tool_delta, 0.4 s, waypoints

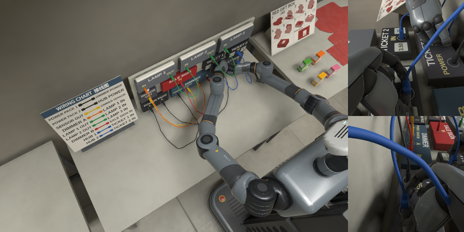R 348 1237 925, -50 53 69, -86 -23 -45, 3, tips 16 35 107, 25 63 109, 6 45 64, -14 43 57. L 234 1128 859, -38 55 74, -79 22 -57, 3, tips 16 -33 108, 25 -60 110, 6 -45 63, -14 -43 57. Base. Camera 1279, 0 90 43, 100 0 0

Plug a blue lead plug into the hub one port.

R500502501500500500497t505522487i498479486m500500500r500500500 L498500502499501500497t505479488i498521485m500500500r500500500 B500500500
